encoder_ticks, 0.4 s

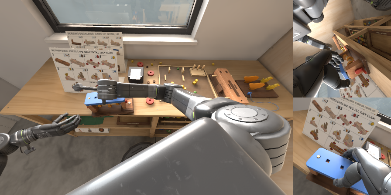R joints 51 14 -64 111 16 -99 95, 450 35 135, 10 32 -94, 95 -33 -2, 74, tips 15 3 125, 21 92 125, 4 93 125, -13 93 122, -28 98 106. L joints 9 55 -17 99 126 -66 -167, 416 223 114, 70 -65 -31, 70 71 10, 59, tips 15 -10 124, 22 -84 125, 4 -84 125, -12 -85 122, -27 -86 109. Torso joints 324. Base. Head -27 55. Camera 64 -30 603, 49 -26 -83, -46 -89 1
2624,2203,1319,3315,2229,917,3124,74,15,3,125,21,92,125,4,93,125,-13,93,122,-28,98,106,2150,2676,1854,3172,3480,1300,150,59,15,-10,124,22,-84,125,4,-84,125,-12,-85,122,-27,-86,109,324,0,0,2048,1738,2679

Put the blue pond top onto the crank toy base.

2616,2205,1315,3312,2222,926,3126,60,15,34,122,21,77,126,4,83,124,-13,87,122,-28,98,106,2150,2676,1854,3172,3480,1300,150,59,15,-10,125,21,-84,125,4,-84,125,-12,-85,122,-27,-86,109,324,0,0,2048,1738,2679
